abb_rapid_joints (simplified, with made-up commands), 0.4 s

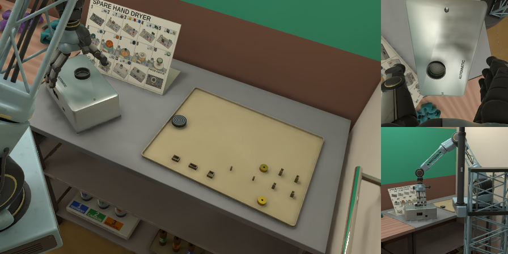R joints -22 37 47 113 -37 46 -99, 369 510 1000, -1 0 -100, -99 -16 1, 152, tips 0 -104 169, 30 102 171, 0 102 171, -30 102 171. Torso joints 552. Base. Camera 196 -561 1823, 37 59 -72, 89 -44 9
MoveAbsJ [-22.5,37.2,46.6,112.8,-36.6,46.4,-99.3], v10, fine, tool0;
g_MoveTo 152.3;
Set_thumb [0.0,-104.1,169.0];
Set_index [30.3,101.9,170.9];
Set_middle [0.0,101.7,170.8];
Set_ring [-30.3,102.0,171.2];
Set_torso [551.6];
Set_base [0.0,0.0,0.0];

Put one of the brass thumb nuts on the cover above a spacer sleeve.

MoveAbsJ [-21.6,36.1,47.8,112.4,-35.4,47.9,-100.3], v40, fine, tool0;
Set_thumb [0.0,-103.1,169.0];
Set_index [30.3,102.0,170.7];
Set_middle [0.0,101.9,170.6];
Set_ring [-30.3,101.8,171.4];
Set_base [0.1,0.0,0.0];
